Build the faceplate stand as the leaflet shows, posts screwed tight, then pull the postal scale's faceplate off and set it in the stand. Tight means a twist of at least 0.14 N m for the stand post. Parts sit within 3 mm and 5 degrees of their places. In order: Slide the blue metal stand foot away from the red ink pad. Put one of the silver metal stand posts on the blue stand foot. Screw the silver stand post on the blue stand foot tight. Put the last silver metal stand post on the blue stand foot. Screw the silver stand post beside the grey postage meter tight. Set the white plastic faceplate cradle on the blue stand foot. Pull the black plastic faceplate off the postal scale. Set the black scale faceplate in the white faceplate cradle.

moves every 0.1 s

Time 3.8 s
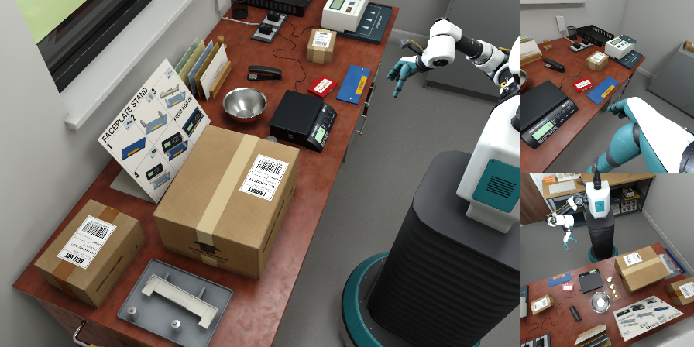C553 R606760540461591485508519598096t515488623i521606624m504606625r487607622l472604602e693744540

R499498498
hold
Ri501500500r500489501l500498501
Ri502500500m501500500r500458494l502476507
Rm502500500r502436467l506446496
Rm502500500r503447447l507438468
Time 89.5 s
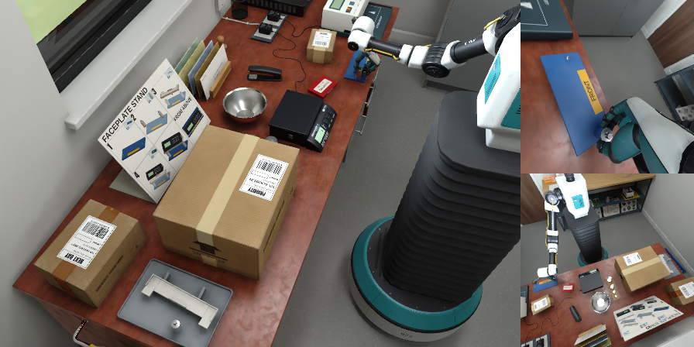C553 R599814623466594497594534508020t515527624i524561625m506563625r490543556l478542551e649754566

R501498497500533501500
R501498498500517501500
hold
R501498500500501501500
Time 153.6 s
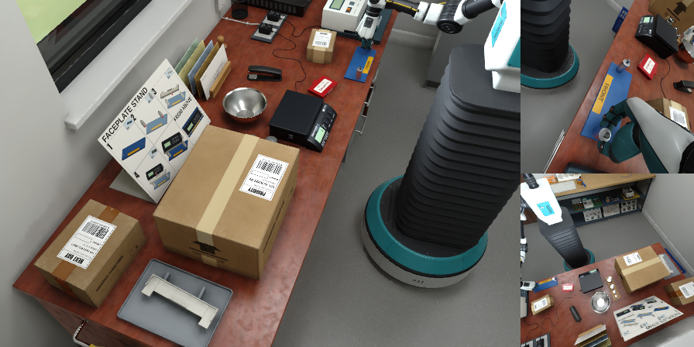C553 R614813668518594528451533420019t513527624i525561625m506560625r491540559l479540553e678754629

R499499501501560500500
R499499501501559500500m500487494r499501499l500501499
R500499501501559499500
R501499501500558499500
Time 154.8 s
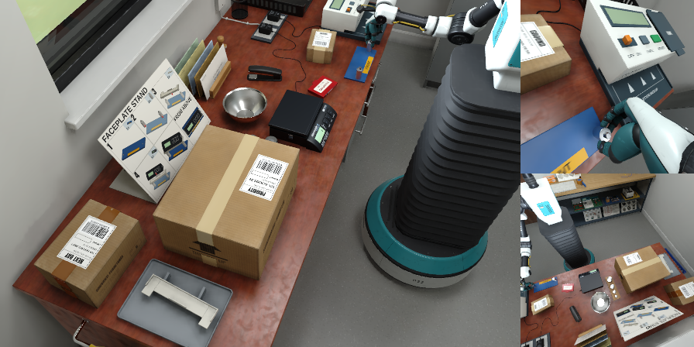C553 R616813670501594465498535594019t513527624i523562625m505559625r490543556l478542551e687762621

R502499497499561499500
R501499496499562500500
R501499496499562500500
R500499496499562500500
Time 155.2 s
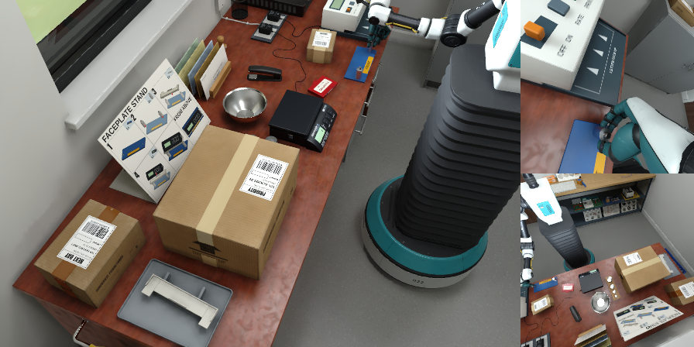C553 R617813669478594474562534570019t513527624i523562625m505560625r490543556l478542551e679762619

R499499495499562500500t506528490m501488495
R498499496499557500500
R498499497500547500500
R498498499500532501500
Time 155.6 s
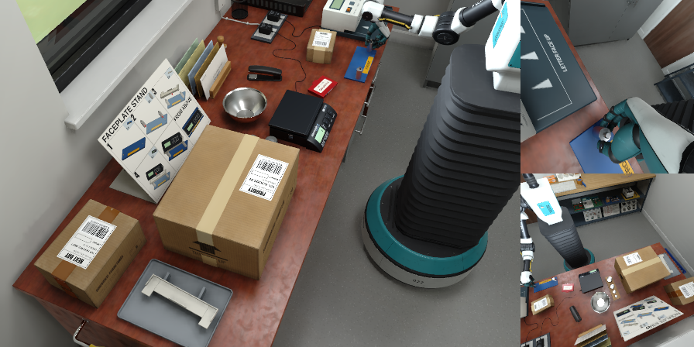C553 R617813668467594499594533502019t514527624i523562625m506560626r490543556l478542551e672759619

R498499500500516501500
hold
hold
R500499499500500500500
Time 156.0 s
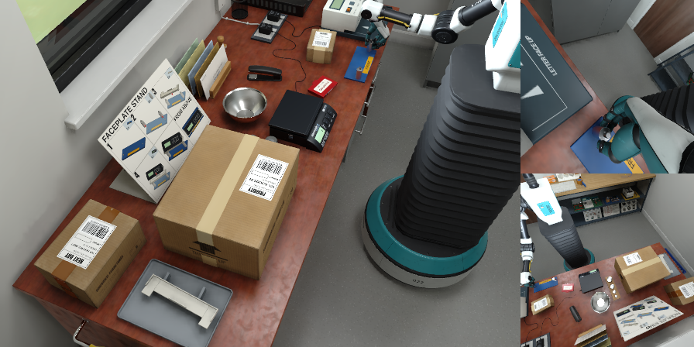C553 R616813668467595501594533494019t514527624i523562625m506560626r490543556l478542551e671759620

hold
hold
hold
R501498499500500500500
hold
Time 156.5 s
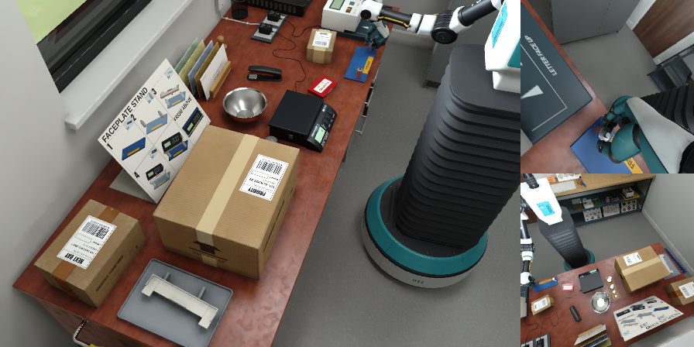C553 R616813668468595500595532493019t515527624i524562625m507559626r490543556l478542551e670759620

hold
hold
hold
Rt503516495i499492497m499494497
Rt500502500i500499500m500499500
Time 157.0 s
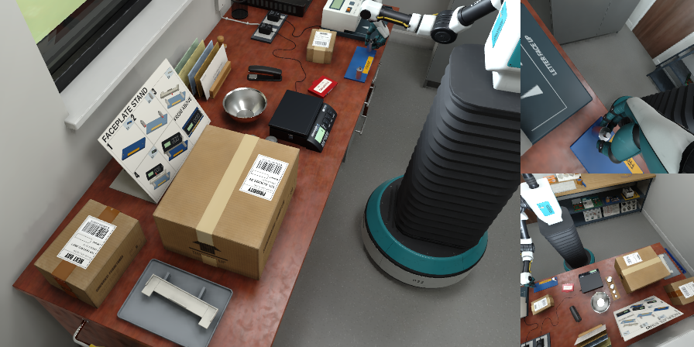C553 R616813668469595500595531493019t515527624i524562625m507559626r490543556l478542551e670759619

Rt500498500i500502500m500502500
Rt500496500i499504500m500505500
Rt500492500i500509500m500514500r500499502l500499501
Rt501492500i500510500m500513500r500497503
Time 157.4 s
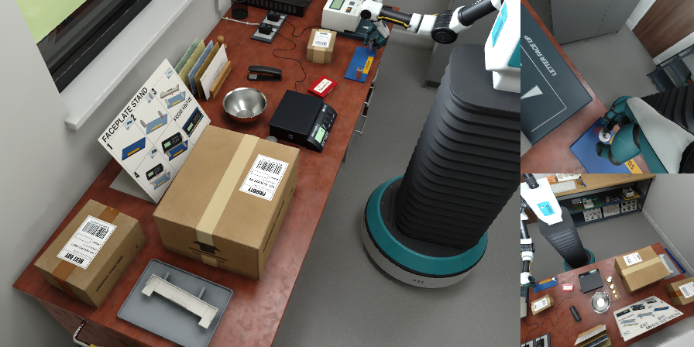C553 R617813668468595500595532493028t515522625i523566625m506565626r490543556l478542551e671759620

R500498499t500496500i500507500r500498506l501498505
Rt500501500m500503500r500500504l500499504
Rr500500503l500499503
Rr500500502l500500502
R500498500501495502500r500500502
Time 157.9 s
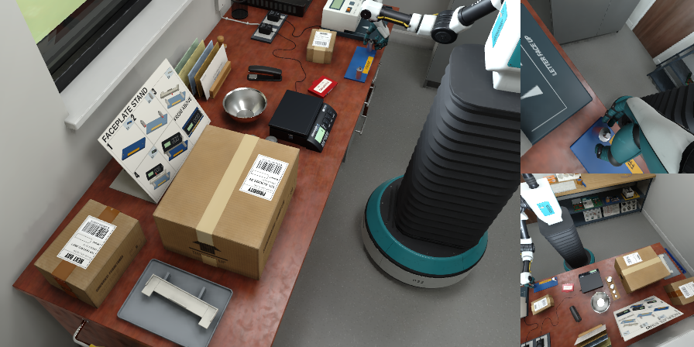C553 R617813668468595500595532493039t515520625i523573625m507574626r490541562l478539556e671759620

R499498504502484504500r500500502l501500502
R498499506502469504500r500500502
R498498506501453502500r500500502l500500502
R498498503501444500500
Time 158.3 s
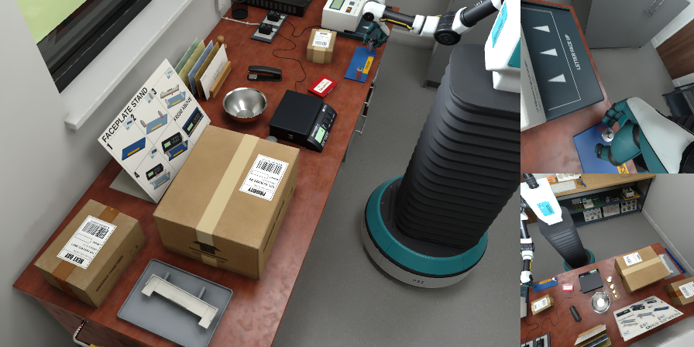C553 R616813670465593492591536522039t515520625i523573625m507574626r490541564l479539558e675760619

R498498503502440500500r500499501l500500501
R497499501501439500500r500499501
R497498501501439500500
R496498500501439500500
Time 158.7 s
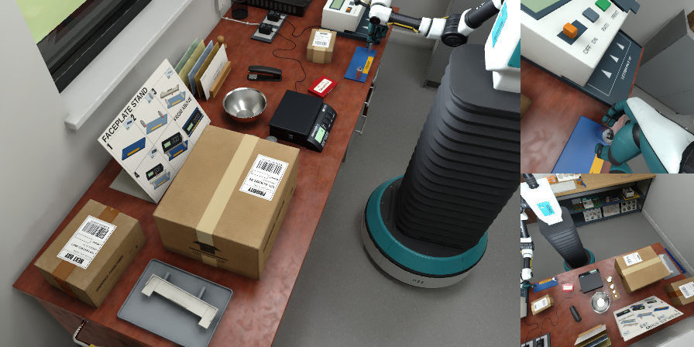C553 R615813670482594470545535582039t515520625i523573625m507574626r490540566l478539559e682762619

R496498500501439500500
R496498498501439500500
R497498498501439500500
R497499496501440501500
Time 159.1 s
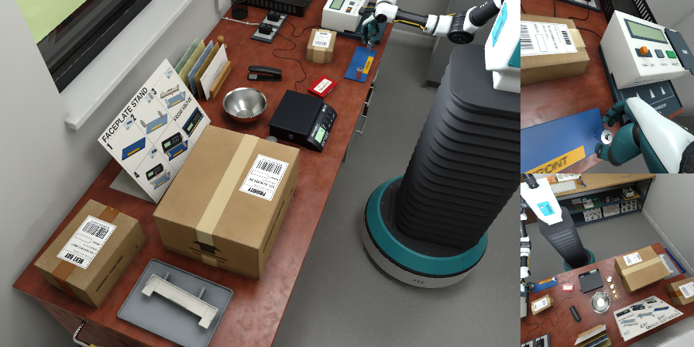C553 R614813670514594469458534584039t515520625i523573625m507574626r490540566l478539559e688761623

R497498496501441501500
R498498495501441500500
R498498495501442500500
R499498495501442500500
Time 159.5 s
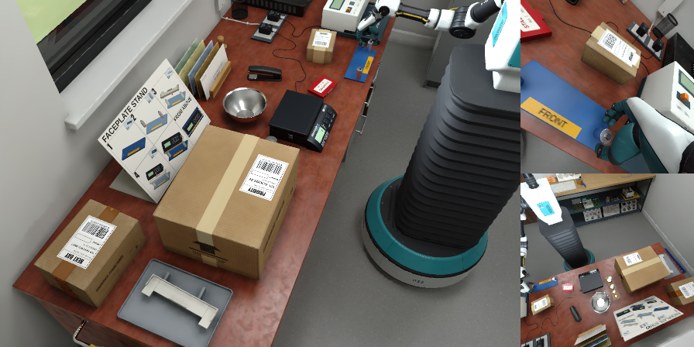C553 R614813669532594491410533527039t515520625i523573625m507574626r490540566l478539559e689758627

R500498495501443500500
R501498495501443500500
R502499496500441500500
R503498496500441500500
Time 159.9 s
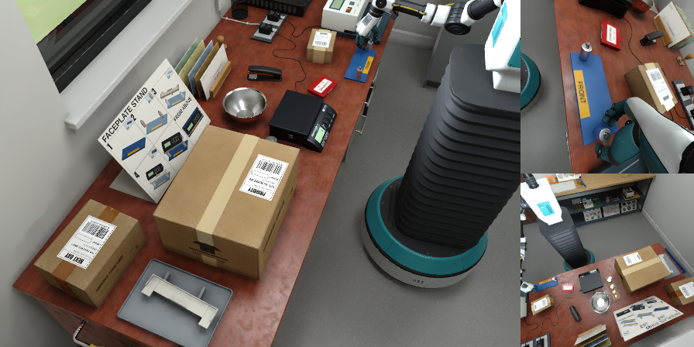C553 R614813669529594517417534455039t515520625i523573625m507574626r490540566l478539559e684756630

R504498496501440500500
R504498496501440500500
R504498497501440500500
R504498498501441499500
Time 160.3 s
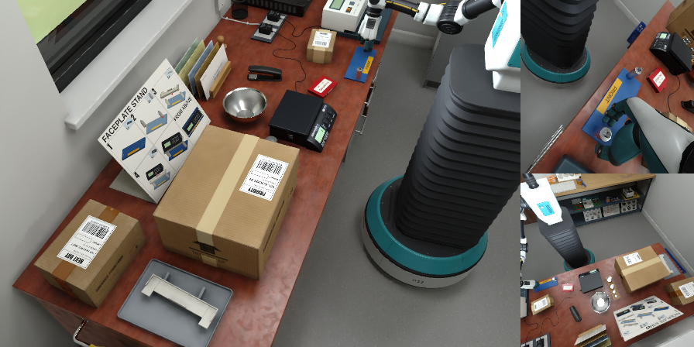C553 R615813669506594534478534409039t515520625i523573625m507574626r490540566l478539559e677755628

R504499499501450499500
R503498499500463499500
R502498499500480500500
hold
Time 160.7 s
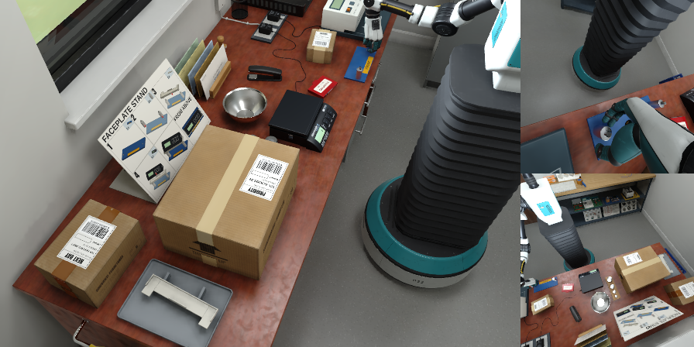C553 R615813668489594533527535410039t515520625i523573625m507574626r490540566l478539559e672755626

hold
hold
R501498499t500506500i500495500m500494500
hold
Rt500506500i500495500m500494500
